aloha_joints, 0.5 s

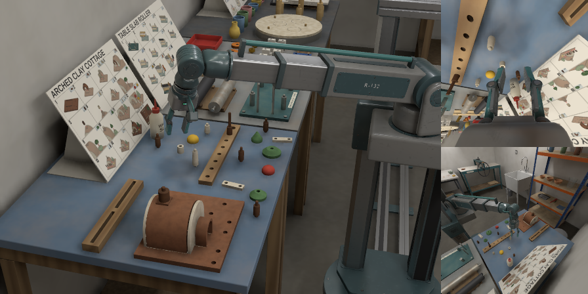R joints 65 100 110 110 -13 -90 -103, 306 -662 130, -13 -24 -96, 61 -78 12, 37. Torso joints 592. Base. Camera 1691 -149 942, -83 -23 -51, -27 96 0
[1.131, 1.743, 0.110, 0.110, -0.223, -1.574, -1.797, 0.38, 0.592, 0.000, 0.000, 0.000]

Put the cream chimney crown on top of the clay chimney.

[1.314, 1.655, 0.123, 0.123, -0.005, -1.651, -1.839, 0.38, 0.592, 0.000, 0.000, 0.000]
